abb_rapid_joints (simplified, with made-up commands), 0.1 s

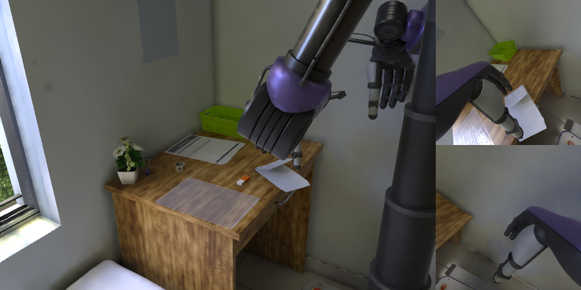R joints -39 1 -30 141 -57 -112 96, 205 -329 1017, 0 0 -100, 3 -100 0, 118, tips 16 -21 214, 37 123 219, 7 123 219, -22 124 213, -48 128 191. L joints 25 11 -82 95 -7 -63 59, 473 -144 848, 2 -4 -100, -87 50 -4, 118, tips 15 21 214, 37 -123 219, 7 -123 219, -22 -124 213, -48 -128 191. Torso joints 806. Camera -24 1036 1445, 50 -76 -41, -84 -54 -2
T_ROB_R: MoveAbsJ [-38.8,0.6,-29.8,140.5,-56.8,-111.8,95.7], v10, fine, tool0;
T_ROB_R: g_MoveTo 118.2;
T_ROB_R: Set_thumb [15.8,-21.3,214.1];
T_ROB_R: Set_index [36.6,122.9,219.2];
T_ROB_R: Set_middle [7.2,123.3,219.5];
T_ROB_R: Set_ring [-21.7,124.2,212.8];
T_ROB_R: Set_little [-48.2,128.1,191.3];
T_ROB_L: MoveAbsJ [25.0,11.2,-81.7,94.8,-6.5,-63.0,58.9], v10, fine, tool0;
T_ROB_L: g_MoveTo 118.4;
T_ROB_L: Set_thumb [15.4,21.4,214.1];
T_ROB_L: Set_index [36.6,-123.2,219.5];
T_ROB_L: Set_middle [7.3,-123.1,219.4];
T_ROB_L: Set_ring [-21.7,-124.1,212.8];
T_ROB_L: Set_little [-47.7,-128.0,191.0];
Set_torso [805.9];

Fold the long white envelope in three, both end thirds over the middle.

T_ROB_R: Set_thumb [15.7,-21.5,214.6];
T_ROB_R: Set_index [36.5,123.6,219.7];
T_ROB_R: Set_middle [7.2,123.5,219.5];
T_ROB_R: Set_little [-48.2,128.0,191.3];
T_ROB_L: MoveAbsJ [21.9,11.9,-81.9,94.8,-13.1,-62.1,62.5], v150, fine, tool0;
T_ROB_L: g_MoveTo 118.2;
T_ROB_L: Set_thumb [15.3,21.4,214.1];
T_ROB_L: Set_index [36.6,-122.7,219.7];
T_ROB_L: Set_middle [7.3,-123.3,219.4];
T_ROB_L: Set_ring [-21.8,-124.6,212.9];
T_ROB_L: Set_little [-47.7,-127.8,191.0];
